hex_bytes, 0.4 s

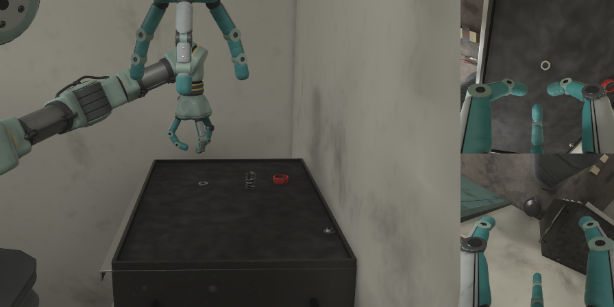R -55 89 692, 0 100 0, -2 0 100, 142, tips 0 -82 147, 71 41 147, -71 41 147. L -91 370 1345, 3 100 4, 61 -5 79, 36, tips 0 26 133, 23 -13 132, -23 -13 132. Camera 474, 0 27 96, 100 0 0

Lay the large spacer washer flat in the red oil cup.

80080080080080080000080080080080080080080080080080786F876800800800BE7800800800800800800800800800
